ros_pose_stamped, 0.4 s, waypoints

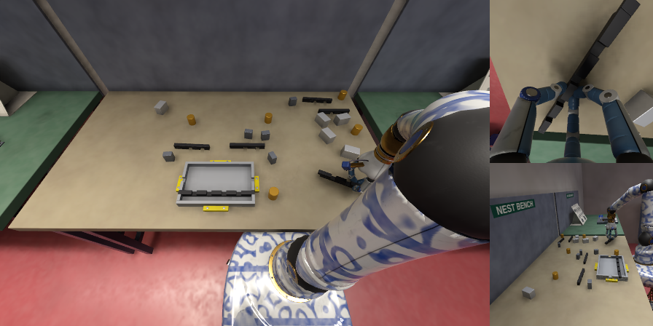R 295 -216 892, -1 0 -100, 91 -43 -1, 8, tips 0 -16 146, 6 8 143, -6 8 143. Base. Head 0 55. Camera 12 151 1416, 57 0 -82, 0 -100 0
pose: {position: {x: 0.2948, y: -0.2161, z: 0.8923}, orientation: {x: -0.844, y: -0.536, z: 0.005, w: 0.003}}
gripper: {position: 0.0082}
thumb: {thumb_x: 0.0000, thumb_y: -0.0159, thumb_z: 0.1464}
index: {index_x: 0.0057, index_y: 0.0083, index_z: 0.1425}
middle: {middle_x: -0.0064, middle_y: 0.0082, middle_z: 0.1428}
base: {forward: 0.0000, left: 0.0000, turn_left: 0.000}
head: {pan: 0.001, tilt: 0.962}

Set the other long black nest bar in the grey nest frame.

pose: {position: {x: 0.2988, y: -0.1498, z: 0.9321}, orientation: {x: -0.828, y: -0.560, z: 0.008, w: 0.003}}
gripper: {position: 0.0000}
thumb: {thumb_x: 0.0000, thumb_y: 0.0062, thumb_z: 0.1335}
index: {index_x: -0.0033, index_y: -0.0090, index_z: 0.1335}
middle: {middle_x: 0.0036, middle_y: -0.0091, middle_z: 0.1328}
head: {pan: -0.002, tilt: 0.960}
